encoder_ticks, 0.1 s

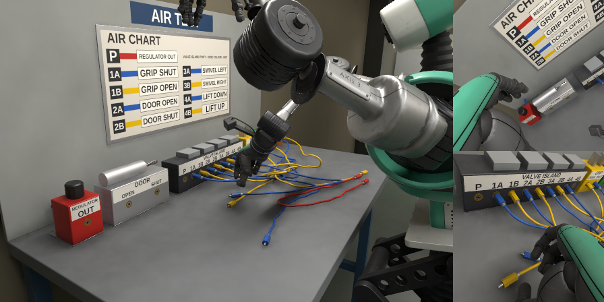R joints 116 -3 -110 91 -109 90 -29, 500 102 70, 22 20 -95, 65 -76 0, 21, tips 16 22 106, 17 72 107, 7 44 74, -10 40 66, -22 39 59. L joints 133 46 -61 85 84 -115 37, 470 237 487, 0 0 -100, -100 0 0, 96, tips 15 12 123, 21 -106 124, 4 -106 125, -13 -107 122, -28 -104 102. Torso joints 196. Base. Camera 36 838 404, 54 -80 -27, -83 -56 0
3368,2009,800,3088,806,3077,1712,21,16,22,106,17,72,107,7,44,74,-10,40,66,-22,39,59,3558,2567,1353,3017,3005,738,2473,96,15,12,123,21,-106,124,4,-106,125,-13,-107,122,-28,-104,102,196,0,0,2048

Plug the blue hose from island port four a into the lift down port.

3368,2005,801,3084,807,3078,1712,21,16,22,107,16,73,107,7,44,73,-10,40,66,-21,39,59,3557,2570,1354,3017,3005,739,2471,96,15,12,123,21,-106,124,4,-106,125,-13,-107,122,-28,-104,102,196,0,-46,2047
